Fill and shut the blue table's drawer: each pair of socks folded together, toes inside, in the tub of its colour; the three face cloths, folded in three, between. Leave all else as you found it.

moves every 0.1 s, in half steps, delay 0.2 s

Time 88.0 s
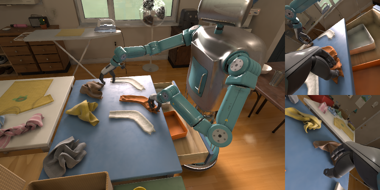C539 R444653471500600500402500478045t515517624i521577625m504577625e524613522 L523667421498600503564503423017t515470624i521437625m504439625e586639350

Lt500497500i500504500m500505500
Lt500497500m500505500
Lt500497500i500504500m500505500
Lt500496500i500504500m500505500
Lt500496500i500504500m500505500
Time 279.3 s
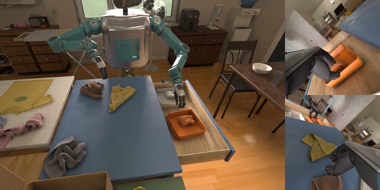C539 R436644475505600493555491417024t515527625i521567625m504567625e349604516 L564675437506598479473522594030t515476624i521431626m504431625e580623538

L473526481516500504500
L487530488
L494532493
L498536495500500500500
L497538497
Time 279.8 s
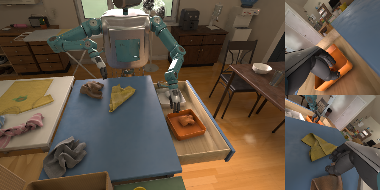C539 R436644475505600493555491417024t515527625i521567625m504567625e349604516 L555681431503600492472509596030t515476624i521431626m504431625e570624528

L498532499e489504495
L500520500
hold
hold
hold
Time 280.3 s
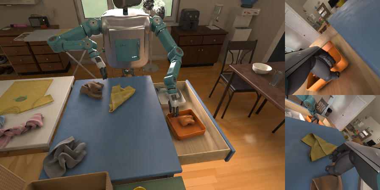C539 R436644475505600493555491417024t515527625i521567625m504567625e349604516 L555689431503600492472509596030t515476624i521431626m504431625e567626527

Lt500497500i500503500m500503500
Lt500495500i500506500m500505500
Lt500495500m500506500
Lt500495500i500506500m500506500
Lt500496500i500506500m500506500
Lt500496500i500506500m500506500
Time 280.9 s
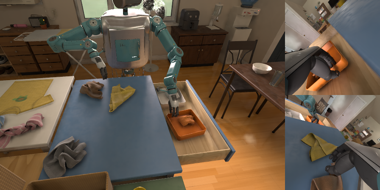C539 R436644475505600493555491417024t515527625i521567625m504567625e349604517 L555689431503600492472509596021t516471625i521436626m504435626e567626527

Lt499495500i500506500m500506500
Lt499495500i500506500m500506500
Lt500495500i500506500m500506500
Lt500495500m500505500
Lt500495500i500503499
